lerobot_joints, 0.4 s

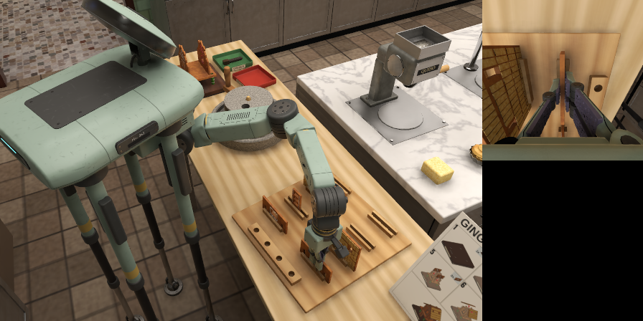R joints 51 105 90 80 75 92 -25, 209 -586 63, 0 0 -100, -96 27 0, 6. Torso joints 620. Base. Camera -361 -884 1045, 51 52 -69, 68 -73 -5
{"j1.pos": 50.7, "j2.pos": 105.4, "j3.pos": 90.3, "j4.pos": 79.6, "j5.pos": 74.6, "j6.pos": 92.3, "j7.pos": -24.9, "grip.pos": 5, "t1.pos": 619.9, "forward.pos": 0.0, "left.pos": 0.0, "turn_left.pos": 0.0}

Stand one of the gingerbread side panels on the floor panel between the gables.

{"j1.pos": 51.0, "j2.pos": 106.7, "j3.pos": 89.4, "j4.pos": 78.5, "j5.pos": 73.5, "j6.pos": 93.7, "j7.pos": -24.4, "grip.pos": 0, "t1.pos": 619.9, "forward.pos": 0.0, "left.pos": 0.1, "turn_left.pos": 0.0}
